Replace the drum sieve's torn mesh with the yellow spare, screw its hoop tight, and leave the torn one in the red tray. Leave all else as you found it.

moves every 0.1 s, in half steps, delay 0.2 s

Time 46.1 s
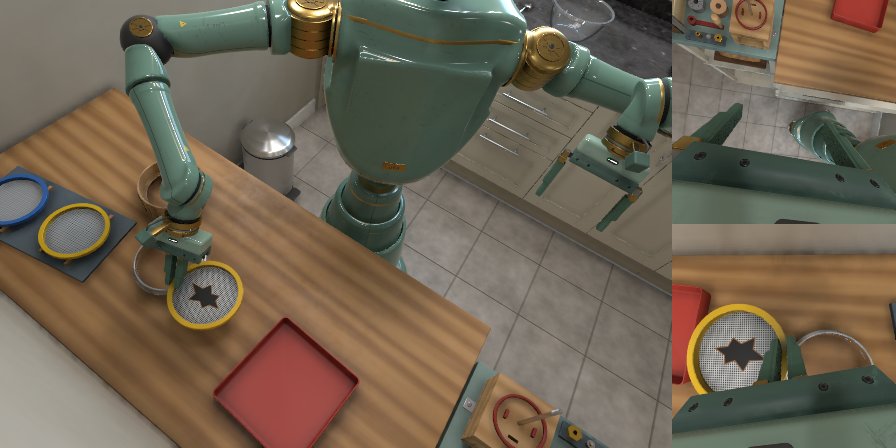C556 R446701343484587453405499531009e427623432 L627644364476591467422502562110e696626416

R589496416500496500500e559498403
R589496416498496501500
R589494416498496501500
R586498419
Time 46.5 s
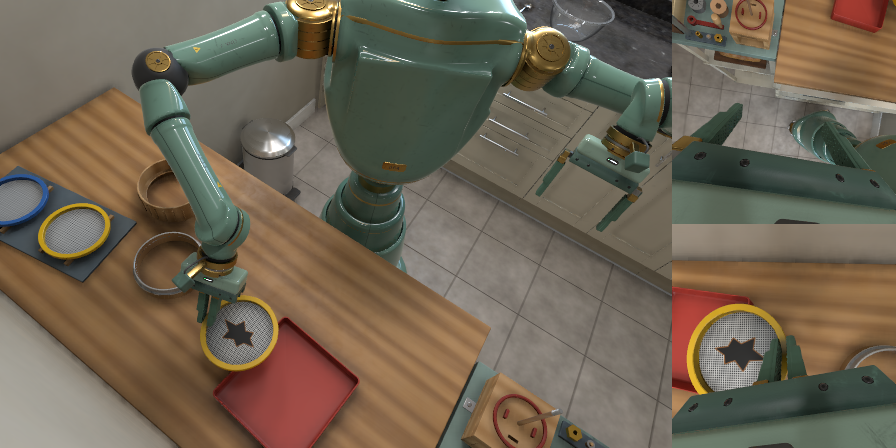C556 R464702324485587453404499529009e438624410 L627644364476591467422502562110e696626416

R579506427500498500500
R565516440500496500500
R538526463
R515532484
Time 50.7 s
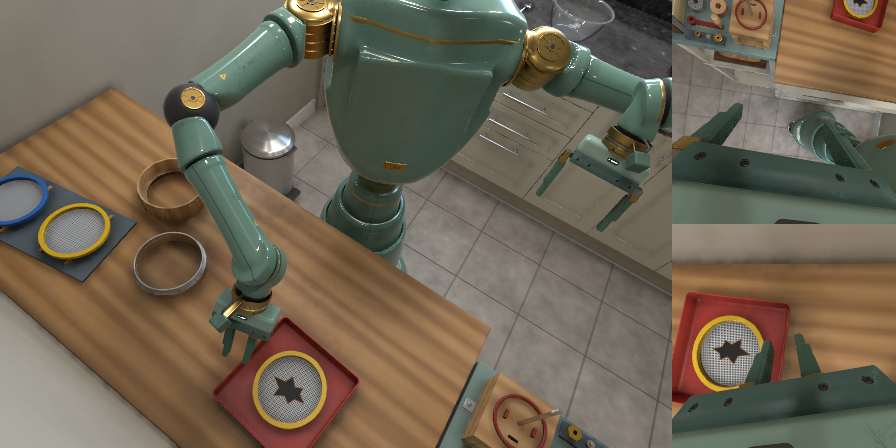C556 R475707313482586453406499533030e454628394 L627644364476591467422501562110e696625417

R391500575500516500500
R391500575500516500500
R391502575500516500500
R392502573500516500500e459490580
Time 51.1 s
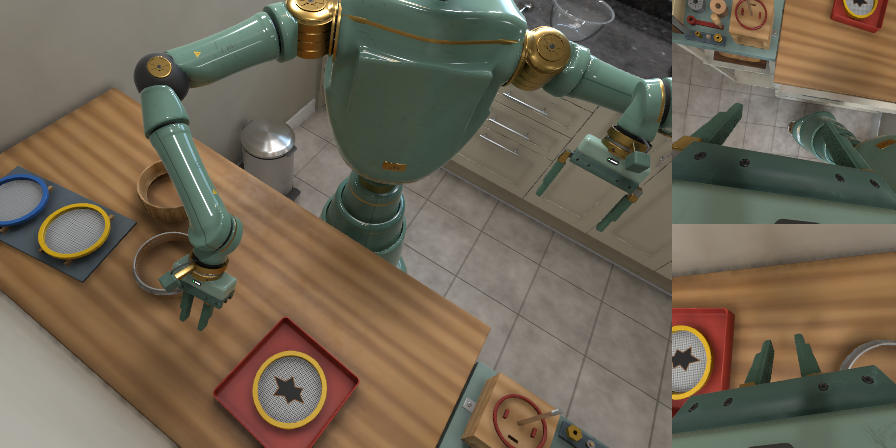C556 R452706329477586455410499544030e438627410 L627644364476591467422501562110e696625417

R393500574500516500500
R395500574500516500500
R395500574500516500500
R393500574500516500500
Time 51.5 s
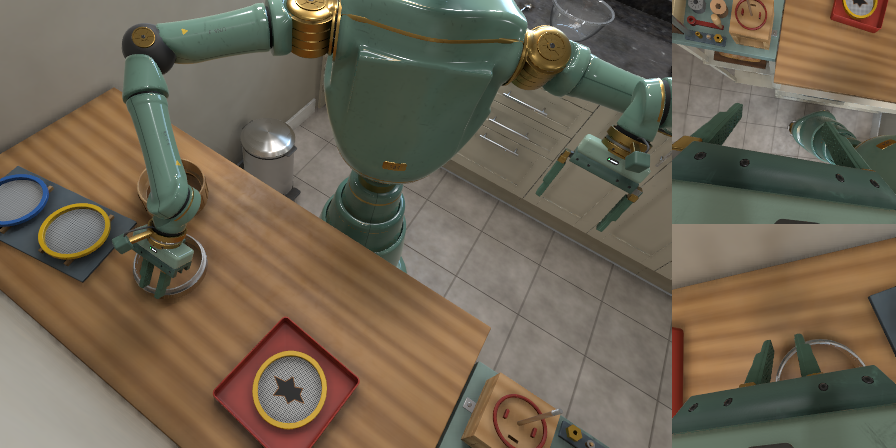C556 R426706347472586458417500555030e427625433 L627644364476591467422501562110e696625417

R394500576501516497500
R397498573500516500500
R401498569500516500500
R419500559500514500500
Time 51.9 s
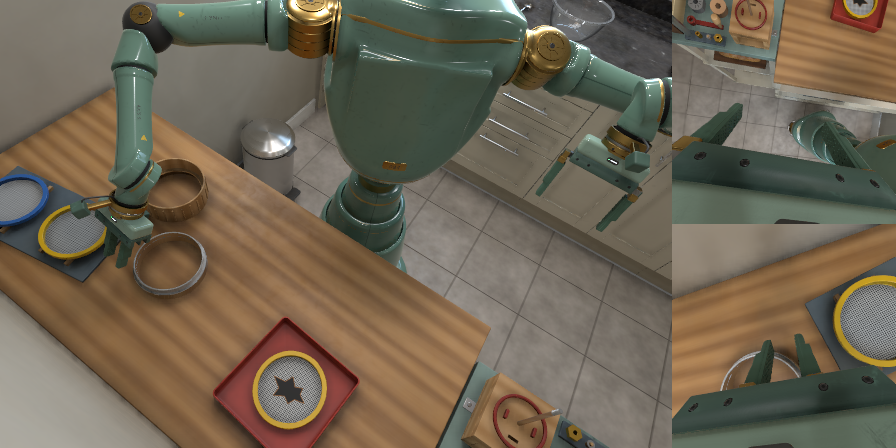C556 R404706363467586461424500565030e425624448 L627644364476591467422501562110e696625417

R443500543500510500500
R467498524
R487498510
hold
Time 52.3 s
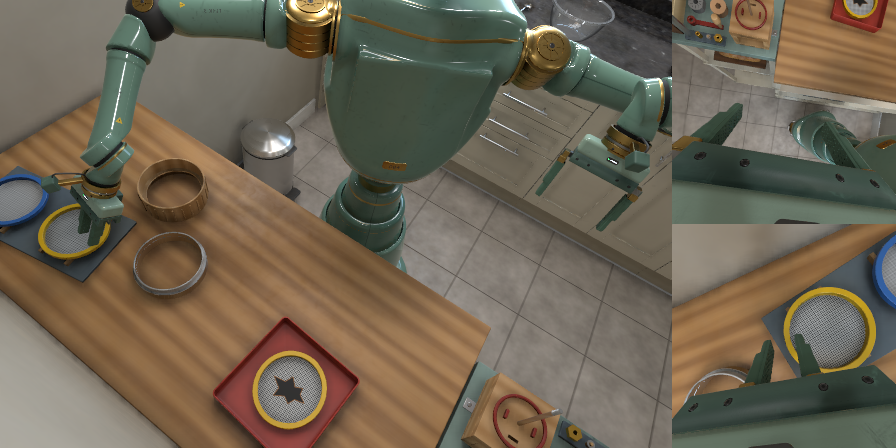C556 R391706373465586464429500570030e424624454 L627644364476591467422501562110e696625417

R500500500
hold
R499508494
R498520486502500499500
R497532484
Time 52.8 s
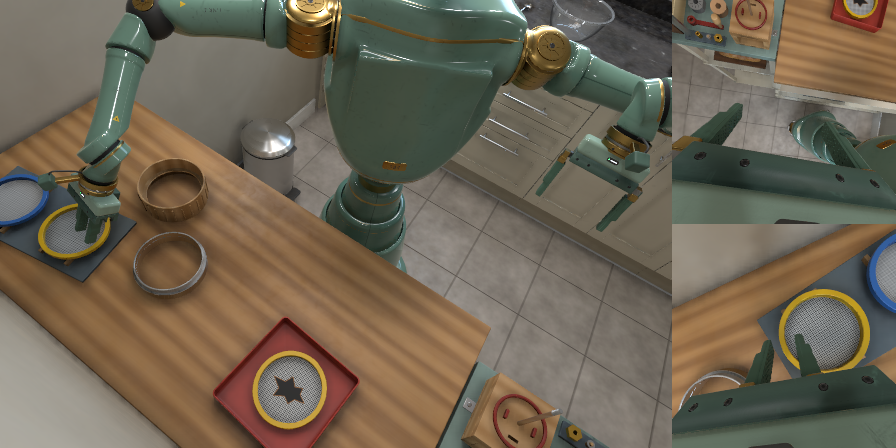C556 R390706373465586464429500570030e424624454 L627644364476591467422501562110e696625417

R497542488502500499500
R498540495
R498530496
R500518500
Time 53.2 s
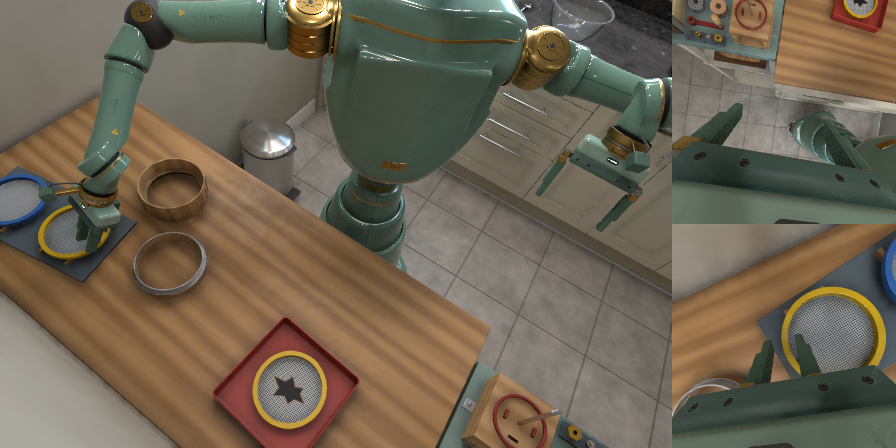C556 R389713370465587465429500570030e425625448 L627644364476591467422501562110e696625417

hold
hold
hold
R500500500500500500470
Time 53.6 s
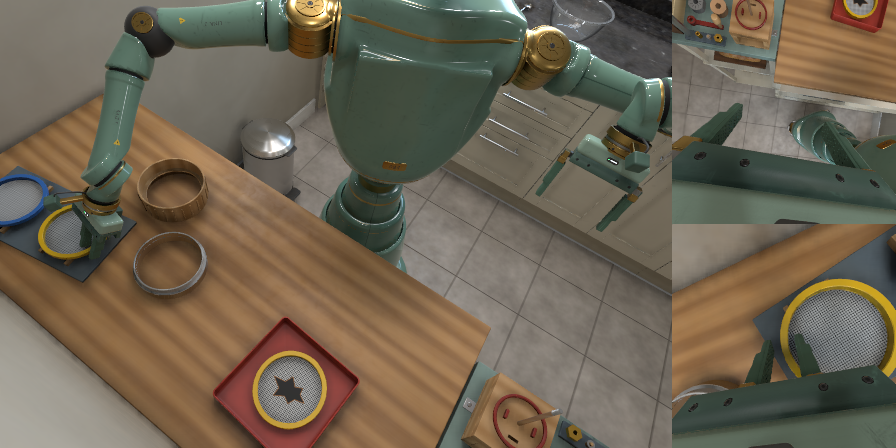C556 R389717370465587465429500570030e425627445 L627644364476591467422501562110e696625417

hold
hold
hold
hold
hold
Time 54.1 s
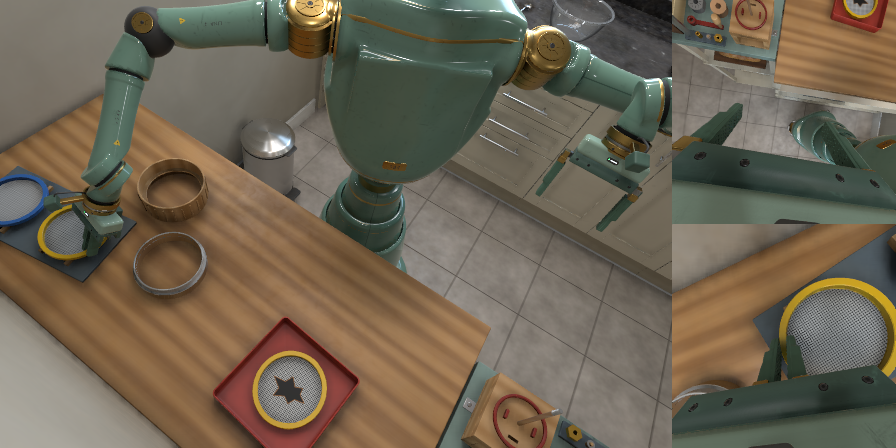C556 R389717370465587465429500570009e425627445 L627644364476591467422501562110e696625417

hold
hold
R502498499
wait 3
R503478501
R507454501500498500500
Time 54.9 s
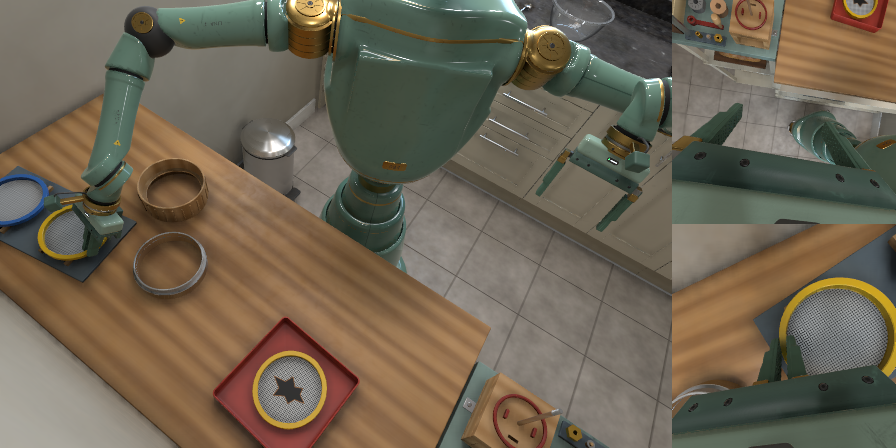C556 R389717370465587465429500570009e425627445 L627644364476591467422501562110e696625417

R530432504500486500500
R557426505501474497500
R587446503501460497500
R610476501501448497500e502498543
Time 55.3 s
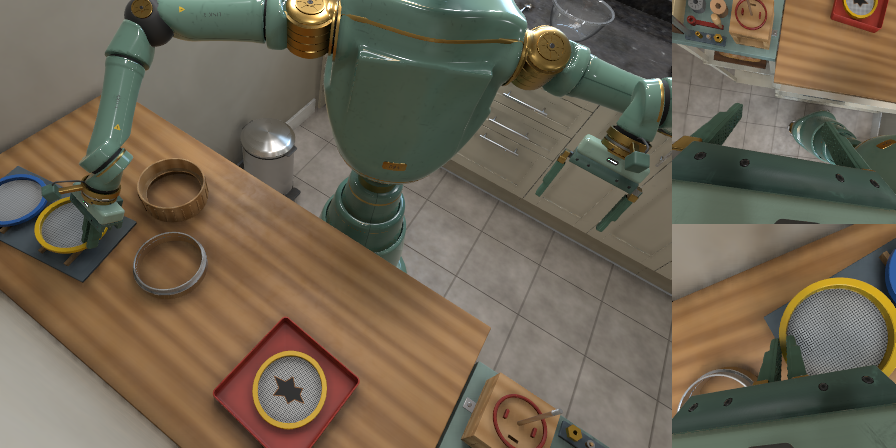C556 R394706370468587463424500565009e424624451 L627644364476591467422501562110e696625417

R621496500501442497500e504502533
R622502502500442496500e504502523
R615506503500446496500e502500510
R603514504501452497500e500502500
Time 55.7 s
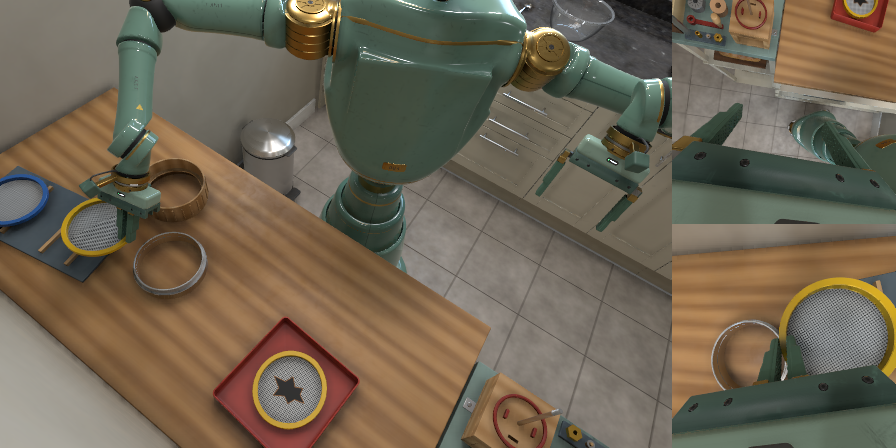C556 R417701370485588454405501533009e424623460 L627644364476591468422501562110e696626416

R569528502499468498500
R535536500499484498500
R513526501
R503508503500498500500
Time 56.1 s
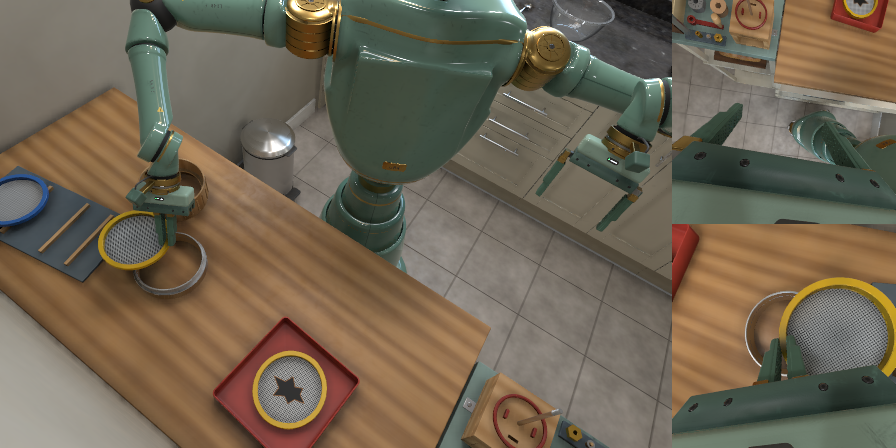C556 R435705371500587451400503505009e424624461 L627644364476591467422501562110e696626416

hold
hold
R513500494
R531502486
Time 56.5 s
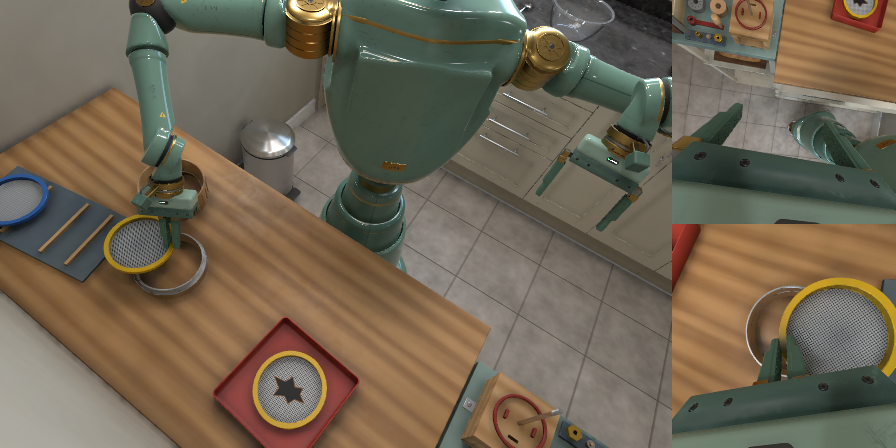C556 R436707371501587451400503503009e424624459 L627644364476591467422502562110e696626416

R554502478503500501500
R567504474
R555512480502500499500
R534520487
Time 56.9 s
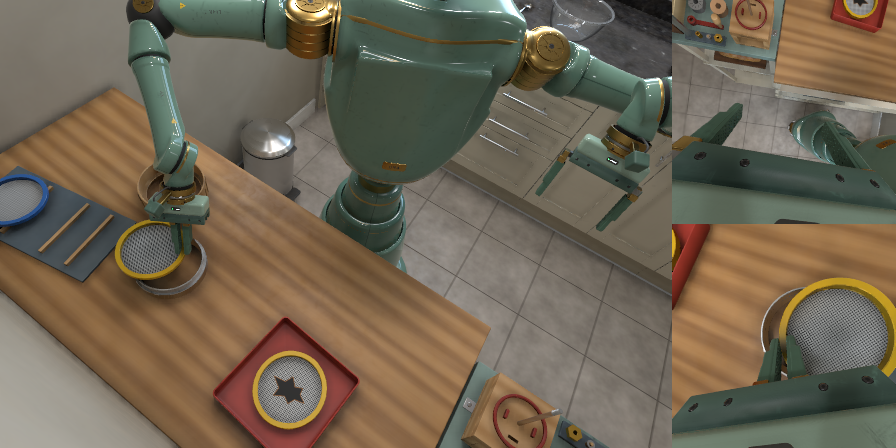C556 R446708367501588453400503503009e424625452 L627644364476591467422502562110e696626416

R514520496
R504514500
R500510500
R500510500
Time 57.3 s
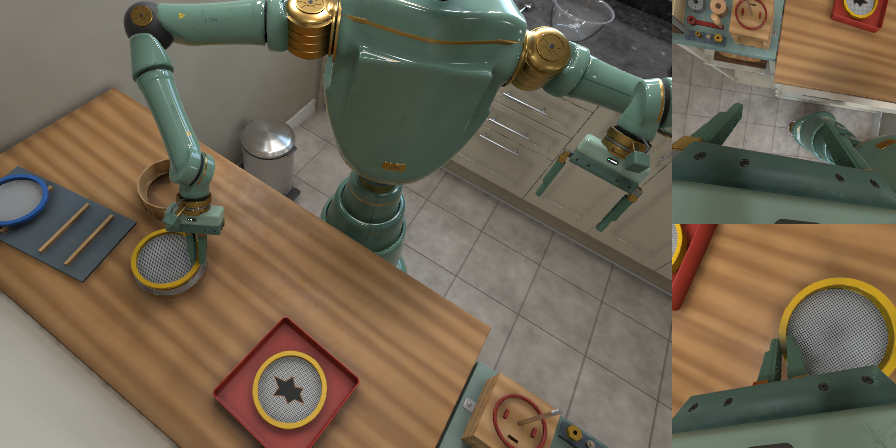C556 R451712365502588453400504503009e425626447 L627644364476591467422502562110e696626416

hold
hold
hold
R500500500500500500500
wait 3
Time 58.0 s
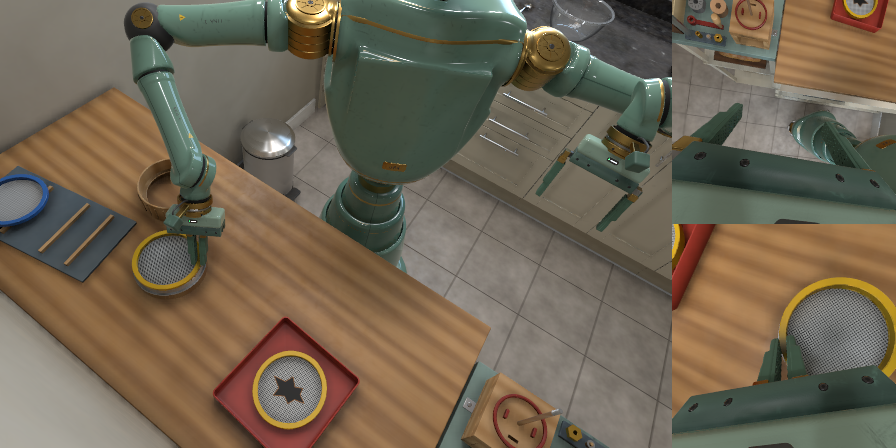C556 R451713365502588453400504503009e425626446 L627644364476591467422501562110e696626416

R500500500500500500514
hold
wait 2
R501492502
R501476502502500499500
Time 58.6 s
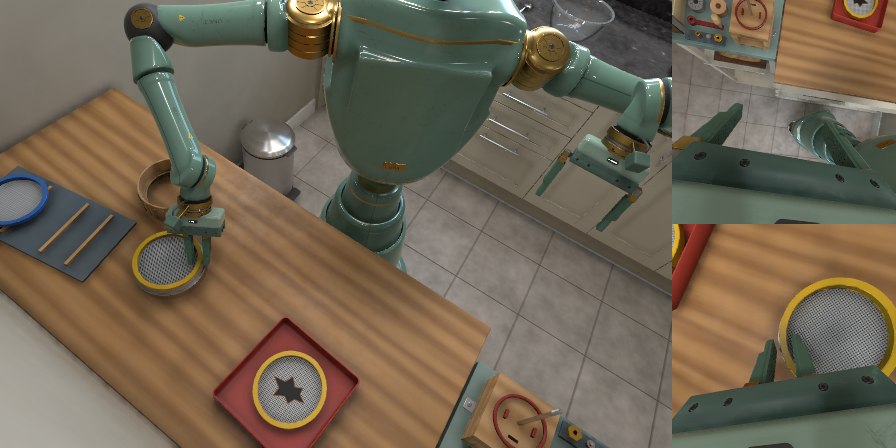C556 R451713365502588453400504503023e425626446 L627644364476591467422501562110e696626416

R499462512504498500505
R494454536508490503500
R492456565513480505500
R488474595521470508500
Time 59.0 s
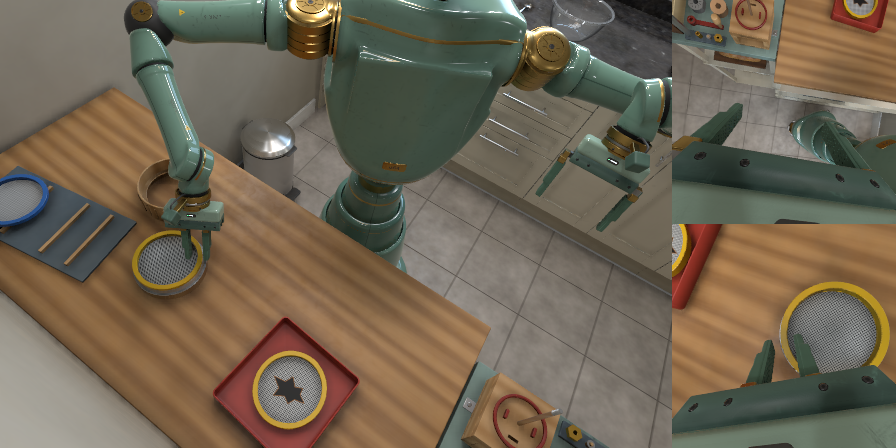C556 R451708367502589455400503501028e424625449 L627644364476591467422501562110e696626416

R484490615526464510500
R482496625528462509500
R482496625528462509500e515486587
R482496625526462510500
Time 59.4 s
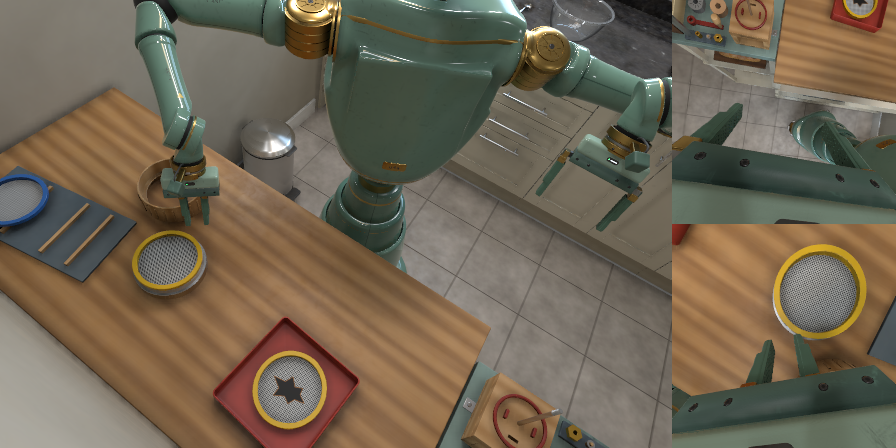C556 R448702387505595469402498479028e425622465 L627644364476591467422501562110e696626416

R481496623526462510500
R480496621528464509500
R481496605526468508500e523466551
R486496576519476507500e519478537
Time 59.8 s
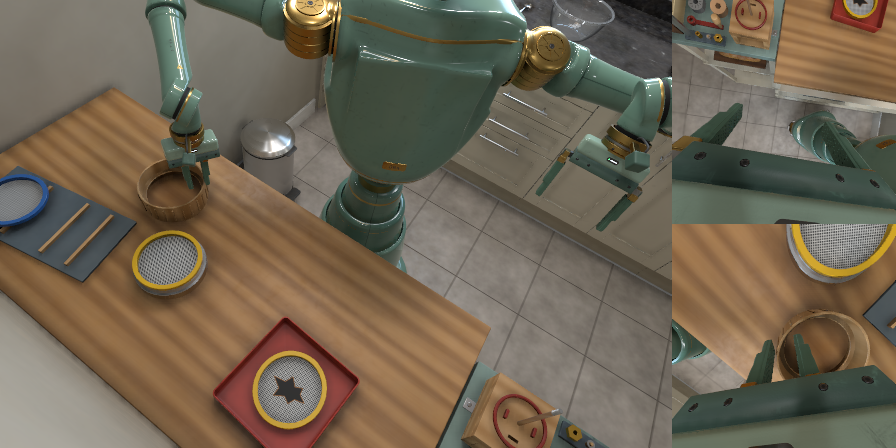C556 R444701413503599488412497452028e430618483 L627644364476591467422501562110e696625417

R491498548511486506500
R496500521505494502500
R498500505503498501500
hold
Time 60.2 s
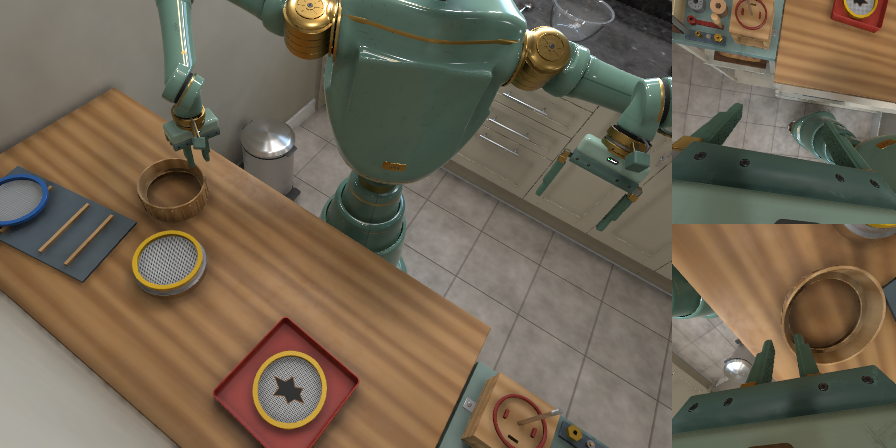C556 R442700428500600499421499439028e434613492 L627644364476591467422501562110e696626416

hold
R500520500
R502542499502500499500
R500558500
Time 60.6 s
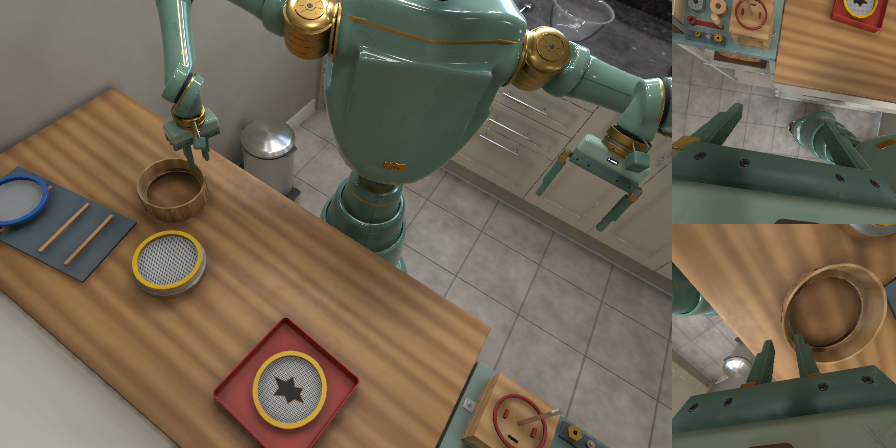C556 R442700428500600500421499439028e434612491 L627644364476591467422501562110e696626416

R499562498
R500550500
R500532500
R501514502
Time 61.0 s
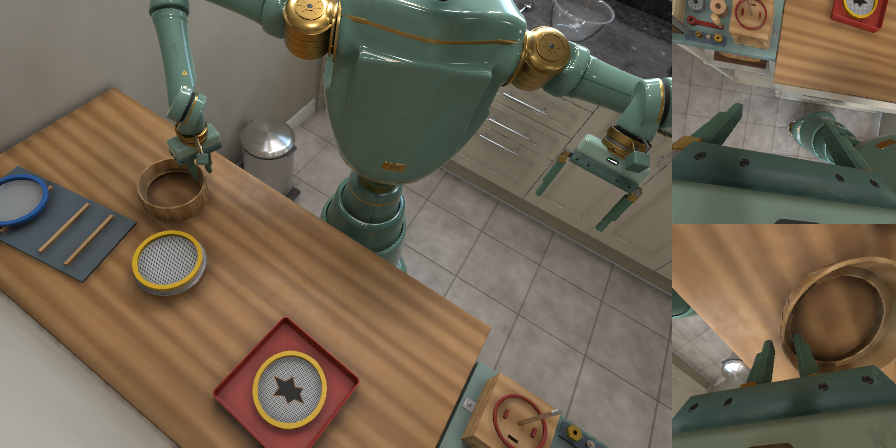C556 R442713427500600501421501439028e431615485 L627644364476591467422501562110e696626416

hold
hold
R500498500500500500472
hold
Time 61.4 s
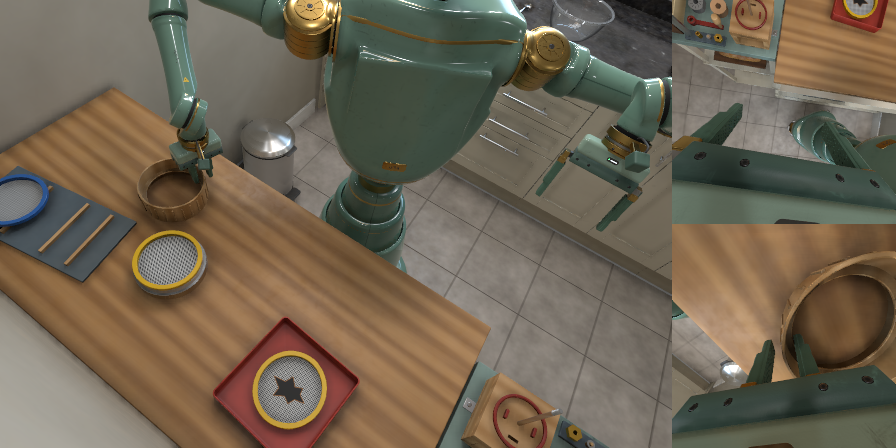C556 R442716428500600501421501439028e430616483 L627644364476591467422501562110e696626416

hold
hold
hold
hold
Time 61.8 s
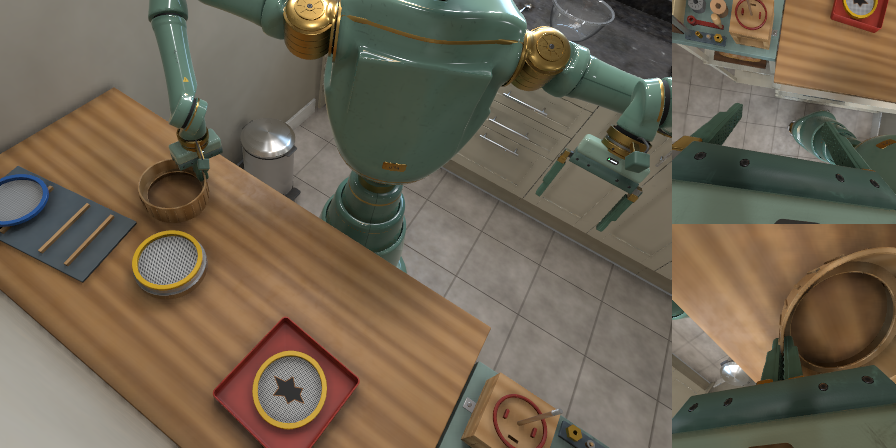C556 R442715428501600501421501439003e430616483 L627644364476591467422501562110e696626416

R500480500e506500519
R500460500
R499440498498498501500
R499432492500492500500
R493452470500476500500
